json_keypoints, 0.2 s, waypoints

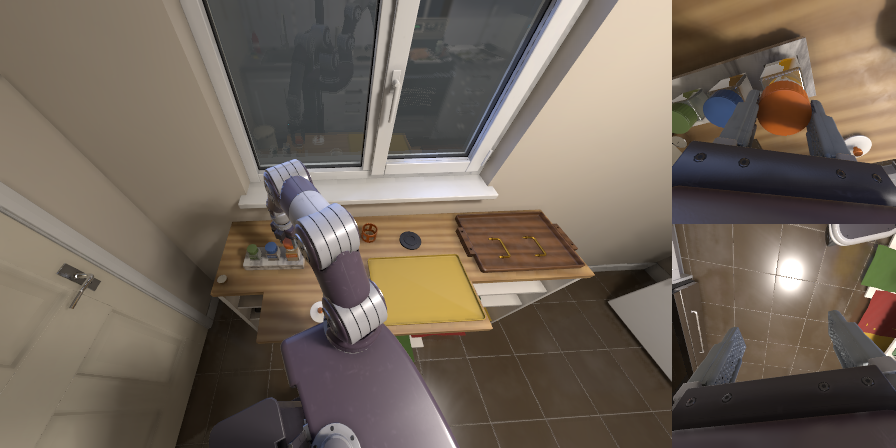R 238 -498 1083, 0 0 -100, 0 100 0, 94. L -2 613 997, 0 1 -100, 66 -75 0, 53. Base. Head 67 52. Camera -30 70 1760, 25 57 -78, 92 -40 0
{"right": {"points": [237.8, -498.3, 1203.1, 237.6, -555.2, 1083.0, 237.6, -441.2, 1083.1]}, "left": {"points": [-2.2, 611.8, 1116.7, 22.3, 585.6, 996.6, -25.9, 640.2, 996.9]}, "base": [0.0, 0.0, 0.000], "head": [1.161, 0.901]}

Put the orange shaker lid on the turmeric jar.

{"right": {"points": [237.6, -498.4, 1203.1, 237.5, -555.3, 1083.0, 237.5, -441.3, 1083.1]}, "left": {"points": [-1.2, 611.4, 1107.7, 27.4, 597.0, 987.5, -29.7, 628.0, 987.8]}, "head": [1.159, 0.901]}
